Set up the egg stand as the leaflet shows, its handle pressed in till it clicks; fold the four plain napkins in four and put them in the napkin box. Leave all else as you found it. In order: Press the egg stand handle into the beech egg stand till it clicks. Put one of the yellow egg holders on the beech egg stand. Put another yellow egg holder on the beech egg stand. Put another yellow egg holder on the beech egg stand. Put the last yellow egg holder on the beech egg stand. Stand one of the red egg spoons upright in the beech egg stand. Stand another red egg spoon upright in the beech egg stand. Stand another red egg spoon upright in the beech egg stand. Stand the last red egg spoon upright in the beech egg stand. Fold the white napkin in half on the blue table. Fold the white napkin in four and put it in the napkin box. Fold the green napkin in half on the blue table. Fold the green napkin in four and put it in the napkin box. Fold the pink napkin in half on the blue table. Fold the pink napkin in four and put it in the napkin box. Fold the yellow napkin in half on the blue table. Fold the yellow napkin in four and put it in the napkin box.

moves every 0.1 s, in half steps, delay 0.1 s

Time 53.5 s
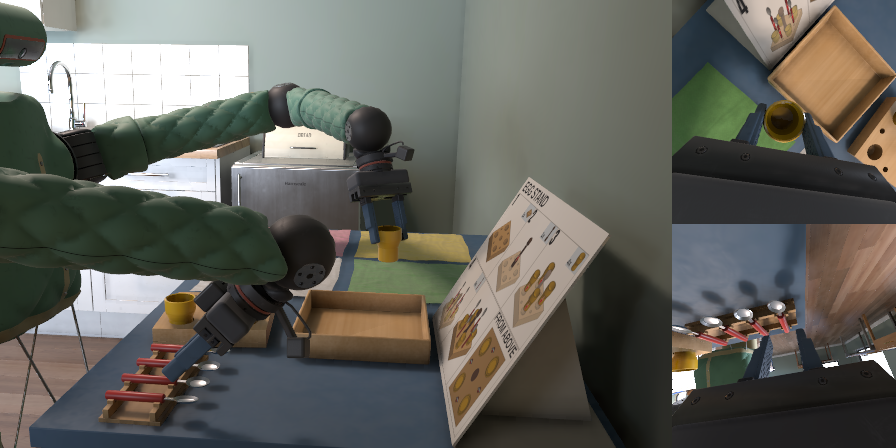C512 R454588432430571507490500401034e381520373 L524572535518591462408501460049e467515674

L410500481500518500500e503504496
L409502475500518500500e505504493
L409502475500516500500e508506486
L410502474500516500500e508502486
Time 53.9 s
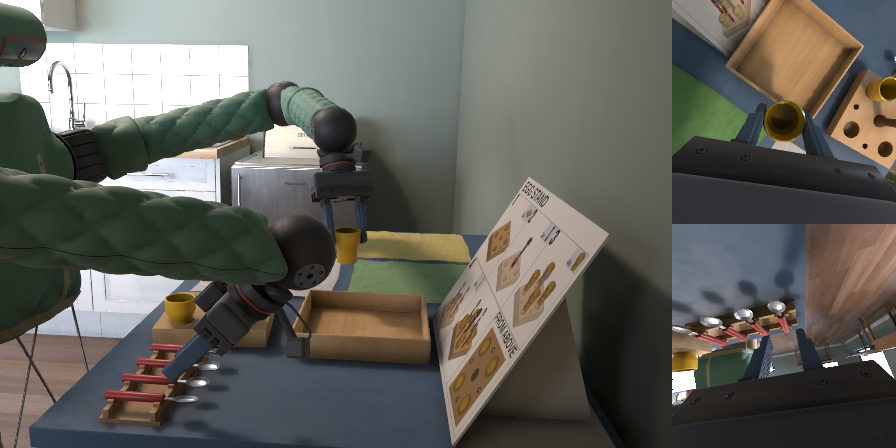C512 R454588432430571507490500401034e381521374 L504573530512591460404501473049e467514675

L411502476498516501500e508498482
L411502476499516503500
L411502476501516502500
L411504476500518500500
